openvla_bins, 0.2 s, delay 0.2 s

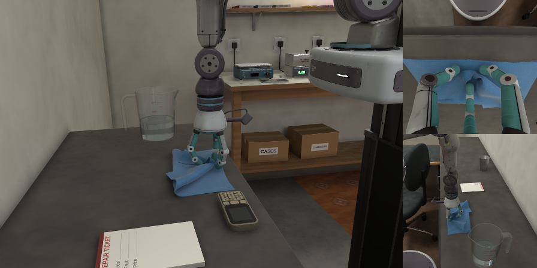R 22 63 791, 2 95 31, -35 29 -89, 38, tips 0 -26 123, 22 13 123, -22 13 123. Camera 318, -2 -95 -31

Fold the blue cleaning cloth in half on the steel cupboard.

128 128 128 128 128 128 52 128 130 128 127 127 128 130 127 128
